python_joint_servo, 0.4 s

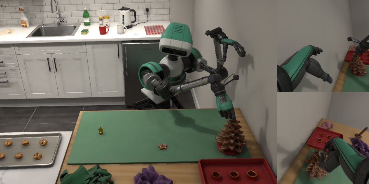R joints 111 28 -61 49 50 -81 67, 767 -281 207, 30 30 -91, 71 -71 0, 8, tips 17 31 107, 18 63 108, 6 44 67, -10 41 60, -22 41 54. L joints 95 -8 -16 102 10 -108 37, 546 4 391, 51 -38 -77, -84 -6 -53, 96, tips 15 12 123, 21 -106 124, 4 -106 125, -12 -107 122, -28 -104 102. Torso joints 167. Base. Camera 1427 -1484 1093, -66 57 -49, 66 75 -3
right.servo_j([1.934, 0.495, -1.064, 0.853, 0.867, -1.418, 1.171])
right.gripper.move(0.008)
right.move_thumb(0.017, 0.031, 0.107)
right.move_index(0.018, 0.063, 0.108)
right.move_middle(0.006, 0.044, 0.067)
right.move_ring(-0.010, 0.041, 0.060)
right.move_little(-0.022, 0.041, 0.054)
left.servo_j([1.650, -0.148, -0.280, 1.772, 0.172, -1.885, 0.654])
left.gripper.move(0.096)
left.move_thumb(0.015, 0.012, 0.123)
left.move_index(0.021, -0.106, 0.124)
left.move_middle(0.004, -0.106, 0.125)
left.move_ring(-0.012, -0.107, 0.122)
left.move_little(-0.028, -0.104, 0.102)
torso.move(0.167)
base.move(0.000, 0.000, 0.000)

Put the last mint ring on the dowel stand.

right.servo_j([1.907, 0.515, -1.062, 0.894, 0.863, -1.414, 1.190])
right.gripper.move(0.000)
right.move_thumb(0.018, 0.035, 0.105)
right.move_index(0.018, 0.061, 0.107)
right.move_middle(0.006, 0.043, 0.067)
right.move_little(-0.022, 0.041, 0.055)
